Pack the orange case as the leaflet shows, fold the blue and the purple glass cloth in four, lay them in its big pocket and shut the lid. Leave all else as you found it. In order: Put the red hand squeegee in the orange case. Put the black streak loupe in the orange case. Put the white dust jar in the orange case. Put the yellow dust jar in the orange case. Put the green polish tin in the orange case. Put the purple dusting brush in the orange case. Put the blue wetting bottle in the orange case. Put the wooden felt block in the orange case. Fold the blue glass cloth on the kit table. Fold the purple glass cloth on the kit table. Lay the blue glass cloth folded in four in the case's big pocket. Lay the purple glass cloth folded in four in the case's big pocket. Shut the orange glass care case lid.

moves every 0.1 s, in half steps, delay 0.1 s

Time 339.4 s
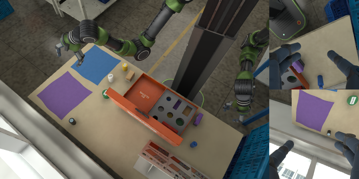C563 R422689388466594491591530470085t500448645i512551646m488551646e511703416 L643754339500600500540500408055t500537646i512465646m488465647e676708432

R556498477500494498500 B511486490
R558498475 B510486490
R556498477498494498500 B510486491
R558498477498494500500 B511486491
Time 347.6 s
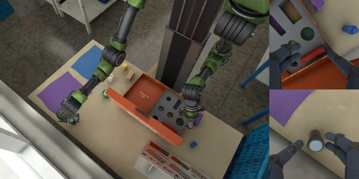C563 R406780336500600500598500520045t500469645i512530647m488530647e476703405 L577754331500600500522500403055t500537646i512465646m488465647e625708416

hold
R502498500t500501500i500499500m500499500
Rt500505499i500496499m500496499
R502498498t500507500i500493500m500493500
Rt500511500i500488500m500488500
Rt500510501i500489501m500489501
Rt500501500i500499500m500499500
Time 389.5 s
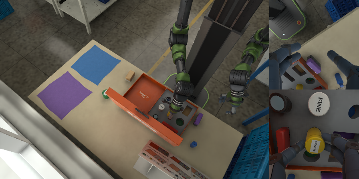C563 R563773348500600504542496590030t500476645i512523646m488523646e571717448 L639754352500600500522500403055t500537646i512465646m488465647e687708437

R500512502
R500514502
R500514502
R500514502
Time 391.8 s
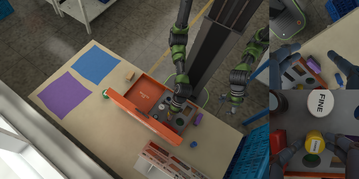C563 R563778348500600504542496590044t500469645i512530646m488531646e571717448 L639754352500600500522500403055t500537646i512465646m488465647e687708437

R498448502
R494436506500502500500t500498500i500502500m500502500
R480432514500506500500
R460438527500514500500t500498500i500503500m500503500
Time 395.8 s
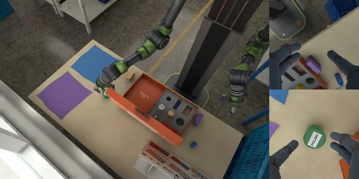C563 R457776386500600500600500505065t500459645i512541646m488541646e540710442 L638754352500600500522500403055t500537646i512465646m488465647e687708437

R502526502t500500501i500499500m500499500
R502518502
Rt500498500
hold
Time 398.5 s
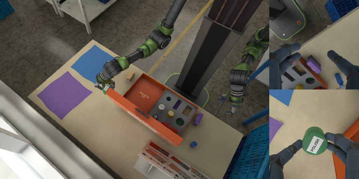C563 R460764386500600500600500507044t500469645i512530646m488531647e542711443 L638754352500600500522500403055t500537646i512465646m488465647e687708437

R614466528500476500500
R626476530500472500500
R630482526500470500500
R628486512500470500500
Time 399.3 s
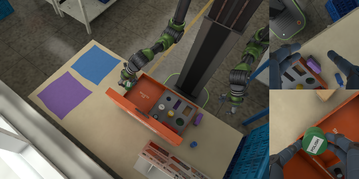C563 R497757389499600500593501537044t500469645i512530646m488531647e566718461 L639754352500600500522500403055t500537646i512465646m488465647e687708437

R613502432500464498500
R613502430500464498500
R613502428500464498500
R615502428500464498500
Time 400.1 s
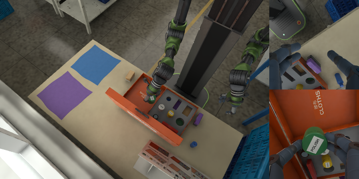C563 R533758366500600501571499570044t500469645i512530646m488531647e569719460 L639754352500600500522500403055t500537646i512465646m488465647e687708437

R613502430498464498500
R613502430500464498500
R613502430500464498500
R613502428500464498500
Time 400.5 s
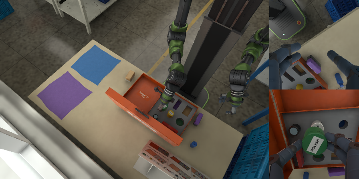C563 R551759354500600501556499583044t500469645i512530646m488531647e570718454 L639754352500600500522500403055t500537646i512465646m488465647e687708437

R613502430498466498500
R609504432498466498500
R599510440500470498500
R577526453500476498500
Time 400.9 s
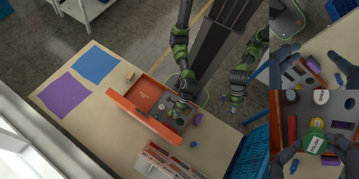C563 R569760342501600501539499592044t500469645i512530646m488531647e572716445 L639754352500600500522500403055t500537646i512465646m488465647e687708437

R552542469500484498500
R528554484498490498500
R512556494
R504548500
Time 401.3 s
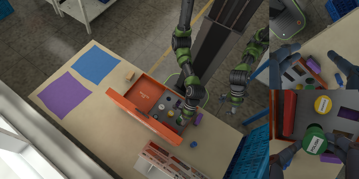C563 R577767337501600501530498595044t500469645i512530646m488531647e574714439 L639754352500600500522500403055t500537646i512465646m488465647e687708437

R500538504
R500522504
hold
hold
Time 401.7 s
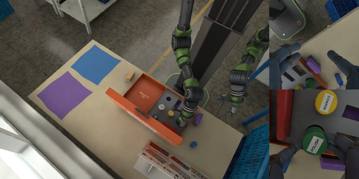C563 R577773337502600501529499596044t500469645i512530646m488531647e574714439 L639754352500600500522500403055t500537646i512465646m488465647e687708437

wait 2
R500498504
R498500504
R498502504
hold
R500502504
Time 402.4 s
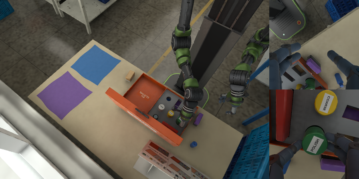C563 R577773337502600501529499596044t500469645i512530646m488531647e574715440 L639754352500600500522500403055t500537646i512465646m488465647e687708437

hold
hold
hold
hold
R502498502
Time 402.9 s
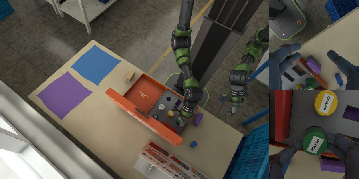C563 R577774337502600501529499596044t500469645i512530646m488531647e574715440 L639754352500600500522500403055t500537646i512465646m488465647e687708437

R502500502
R502504502
R500506502
R500510502
R500512502
R500514502
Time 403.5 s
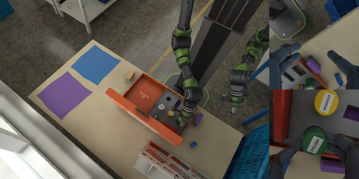C563 R577775337502600501529499596044t500469645i512530646m488531647e574715440 L639754352500600500522500403055t500537646i512465646m488465647e687708437

R500514502
R500514502
R500514502
R500512502
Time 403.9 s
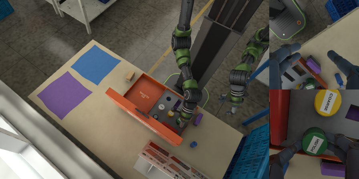C563 R577778337502600501529499596044t500469645i512530646m488531647e574715440 L639754352500600500522500403055t500537646i512465646m488465647e687708437

R500508502
hold
hold
hold
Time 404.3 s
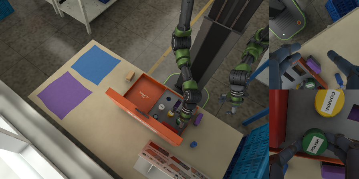C563 R577780337502600501529499596044t500469645i512530646m488531647e574714439 L639754352500600500522500403055t500537646i512465646m488465647e687708437

Rt500509498i500492498m500491498
Rt500503500i500497500m500497500
Rt500499500i500501500m500501500
Rt500498500i500502500m500502500
Rt500497500i500504500m500504500
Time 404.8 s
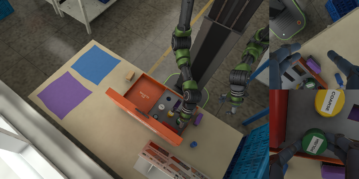C563 R577779337502600501529499596047t500468645i512531647m488532647e574714439 L639754352500600500522500403055t500537646i512465646m488465647e687708437

Rt500496500i500505500m500504500
Rt500496500m500504500
Ri500503500
hold
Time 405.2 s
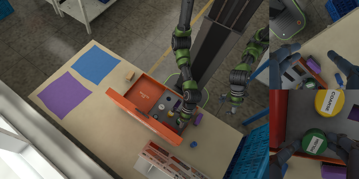C563 R577780337502600501529499596055t500463645i512535647m488536647e574714439 L639754352500600500522500403055t500537646i512465646m488465647e687708437

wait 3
R500494502 L500494502
R500482502e500482500 L500482502e500482500
R500462502e500464500 L500462502e500464500
R500444502e500448500 L500444502e500448500
R500434502e500442500 L500434502e500444500
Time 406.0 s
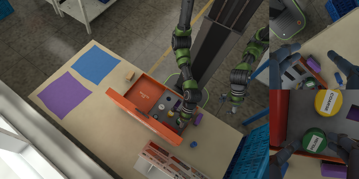C563 R577777337502600501529499596056t500463645i512536647m488536647e574713439 L639752352500600500522500403055t500537646i512465646m488465647e687706437

R500434502e500442500 L500434502e500442500
R500442504e500442500 L500442502e500442500
R500460504e500450498 L500460502e502450500
hold
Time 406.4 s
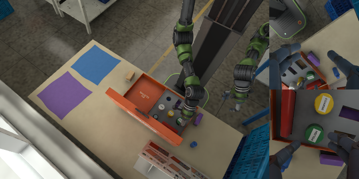C563 R577767337502600501529499596056t500463645i512536647m488536647e574703439 L639741352500600500522500403055t500537646i512465646m488465647e687697437

R500492502
L500496504
hold
hold
hold
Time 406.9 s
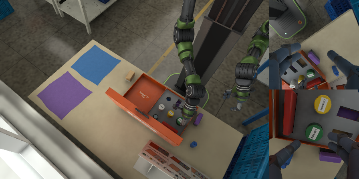C563 R577765337502600501529499596056t500463645i512536647m488536647e574699439 L639739352500600500522500403055t500537646i512465646m488465647e687693437

R488494516 L498500502500498500500
R473490532t500499500i500501500m500501500 L496502500500496500500
R455486553 L490506500498494502500
R443482567t500498500i500502500 L486508498498490502500
R431478581500502500500t500499500m500501500 L482510498498488502500
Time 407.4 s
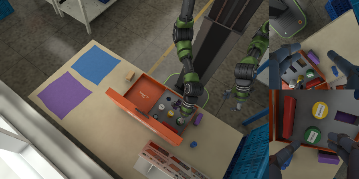C563 R574764341502600501529499596057t500462645i512536647m488537647e573701443 L638739352500600500524500403055t500537646i512465646m488465647e687693436

R425478589500506500500 L478512496498484502500t500499500
R423480591500514500500 L476514496498482502500
R425486587498522500500t500499500m500501500 L474516494498482502500
R431492579496532500500 L472518494498480502500
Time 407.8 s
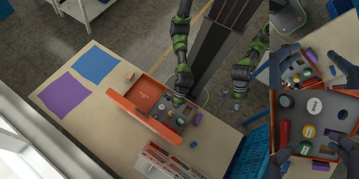C563 R563761354502600500532499595059t500461645i512538646m488537647e571703457 L635741351498600499531500405054t500536646i512465646m488465647e687695432

R435496573496542500500 L472518492496480504500t500499500i500501500m500501500
R437500569494548498500 L472520494496480504500
R439502569494550498500 L472520492498480504500
R439502569494550498500 L472520494498480502500i500501500
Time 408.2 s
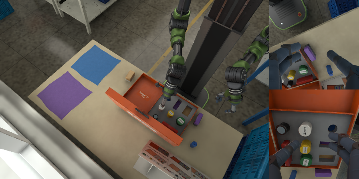C563 R552760366503600497551501586060t500461645i512538646m488538647e571704468 L630745349497600497542499409053t500536646i512465647m488465647e686697427

R439500567494550500500 L472518492498480502500t500499500
R439500567496550500500 L472518494498480502500i500501500m500501500
R439502567496550500500 L472518492498478504500
R439502567494550498500 L472520494498478504500i500501500
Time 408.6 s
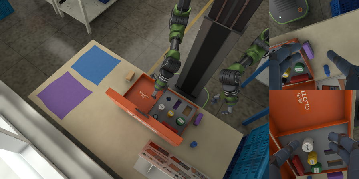C563 R542760376503600493572503569060t500461645i512538646m488538647e573703476 L626748348496600496551498414052t500535646i512466647m488466647e683699422

R439502565494550500500i500501500 L472518492498480504500t500499500
R439502567494550500500 L472520494498480504500i500501500m500501500
R439500567494550500500 L472518492498480504500
R441502567494550498500 L472520494498480502500i500501500m500501500
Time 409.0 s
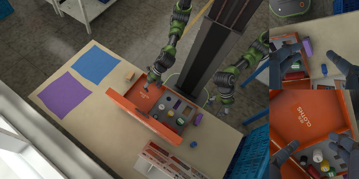C563 R532760386501599489588504546060t500461645i512538646m488538647e576703482 L621751346494600494561499421051t500534646i512466647m488466647e680700418

R439500565494550498500 L472518492498480502500t500499500
R441502565496550498500 L472518492498480502500i500501500m500501500
R439502567496550500500 L472520492498480504500
R441502567496550500500 L472520494496478504500i500501500m500501500
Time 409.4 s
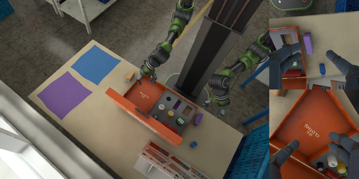C563 R522761397499599486598504520060t500461645i512538646m488538647e580702484 L616754345494600492570499428050t500534646i512467647m488467647e676702414

R441500567494550500500 L472520494496478504500t500499500
R441500567494552498500 L472518494498480504500i500501500m500501500
R441500567494552498500m500501500 L474520494498480502500
R439502565496550500500 L476522494498482502500i500501500m500501500
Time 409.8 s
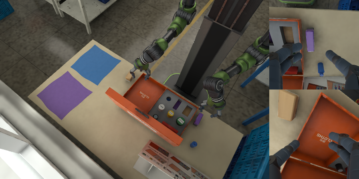C563 R512761407496599483600503492060t500461645i512538646m488538647e583702484 L612758344493599490578499437048t500533646i512468647m488468647e672703411

R441502565496550500500 L480528494498484502500t500499500
R443504563496548500500 L484534496500488502500i500501500m500501500
R449508557496544498500 L490540498500492502500
R461522543496532500500 L496540500t500499500i500501500m500501500
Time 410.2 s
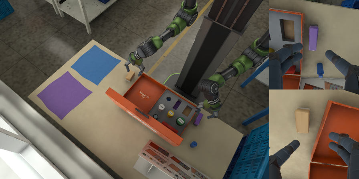C563 R502762417492598482594501465061t500461645i512538646m488538647e585702481 L608762342493599488583499444047t500532646i512468647m488468647e668703408

R476538528498520500500 L498538500i500501500m500501500
R490546516 L500532500
R496544508 L502526502
R500530504 L502516502
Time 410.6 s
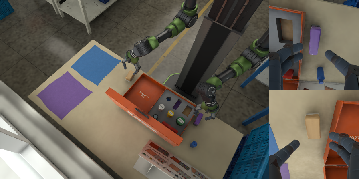C563 R497766423490598482588500452061t500461645i512538646m488538647e585702479 L607768342493599488584500446045t500532646i512469647m488469647e667703407

hold
hold
hold
hold
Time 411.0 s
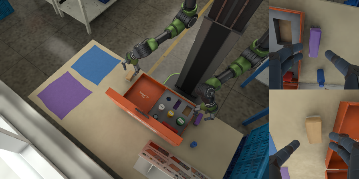C563 R497770423490598482587500452061t500461645i512538646m488538647e584702478 L607770342493599488584500446045t500532646i512469647m488469647e667703407

hold
hold
L500500500
L498498500
hold
L500498502
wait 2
L502504502t500497500i500502500m500502500
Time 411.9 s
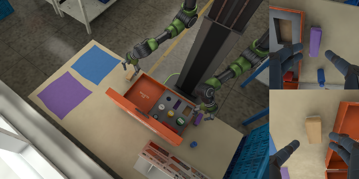C563 R497770423490598482588500452061t500461645i512538646m488538647e584702478 L607770342493599488584500446045t500532646i512469647m488469647e667703407

L504510500t500494498i500504499m500505499
L504516500t500498500i500501500m500501500
L504518500t500494498i500505499m500505499
L504518500t500500501i500502500m500501500
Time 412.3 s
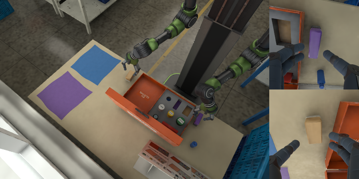C563 R497770423490598482588500452061t500461645i512538646m488538647e584702478 L607772342493599488584500446039t500528645i512472646m488472646e667703407

L504516502t500496500i500503500m500504500
L502516502t500502501i500500501m500500501
L502516502
L502518500m500499500
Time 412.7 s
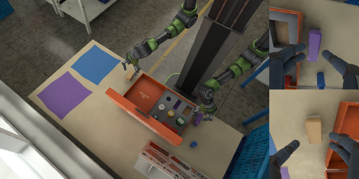C563 R497770423490598482588500452061t500461645i512538646m488538647e584702478 L607775342493599488584500446035t500526645i512474647m488474647e666703406

L502518500
L502518500
L502516502
L500510502
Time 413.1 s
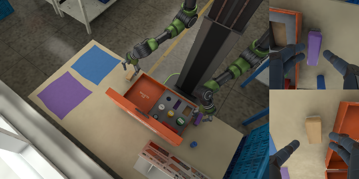C563 R497770423490598482588500452061t500461645i512538646m488538647e584702478 L608778342493599488584500446037t500527646i512473647m488474647e666704406

hold
hold
hold
L502502502t500498499i500502499m500502499
Lt500494499i500505499m500504499
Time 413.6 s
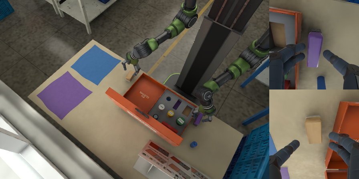C563 R497770423490598482588500452061t500461645i512538646m488538647e584702478 L607779342493599488584500446037t500527646i512474647m488474647e666704406

L502502500t500490497i500508498m500507498
Lt500488496i500510497m500509498
Lt500500501i500501501m500501501
Li500498501m500498501
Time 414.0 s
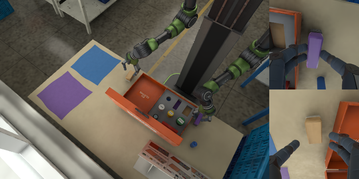C563 R497770423490598482588500452061t500461645i512538646m488538647e584702478 L608779342493599488584500446023t500519643i512480645m488479645e666704406

Lt500499500i500502500m500501500
Lt500491497i500508498m500507498
Lt500488496i500510497m500509498
hold
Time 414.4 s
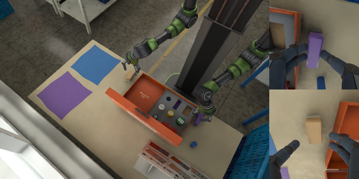C563 R497770423490598482588500452061t500461645i512538646m488538647e584702478 L608779342493599488584500446022t500519644i512480646m488480645e666704406

hold
L502488502m500508498
L502474502i500509498
L502456502
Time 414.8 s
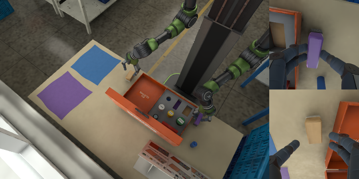C563 R497770423490598482588500452061t500461645i512538646m488538647e584702478 L607779342493599488584500446021t500519644i512481646m488480646e666704406

L500442504
L494432510
L482432518500502502500
L457446537
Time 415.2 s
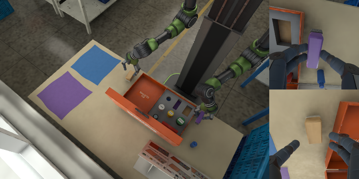C563 R497770423490598482588500452061t500461645i512538646m488538647e584702478 L607770343493599488584500446021t500519644i512481646m488480646e667703407

L433464559500504502500
L413480575502504502500
L403490582502504502500
L401494584502504502500
